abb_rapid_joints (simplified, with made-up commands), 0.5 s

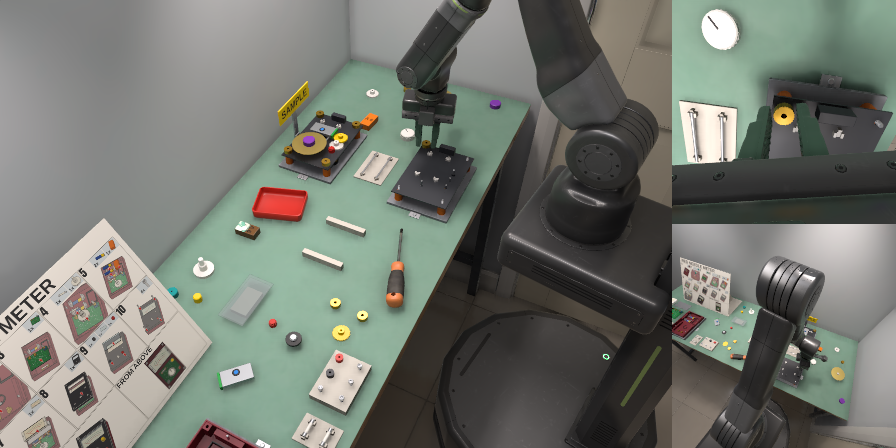R joints -1 43 108 0 29 68, 448 -60 58, 0 0 -100, -92 -40 0, 23. Torso joints 492. Base. Camera -84 888 947, 45 -51 -73, -79 -61 -5
MoveAbsJ [-0.8,42.8,108.4,0.0,28.6,67.5], v10, fine, tool0;
g_MoveTo 23.4;
Set_torso [491.8];
Set_base [0.0,0.0,0.0];

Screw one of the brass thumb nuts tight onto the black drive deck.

MoveAbsJ [-0.7,42.9,108.3,0.3,28.8,4.2], v10, fine, tool0;
Set_base [-0.1,0.2,0.0];
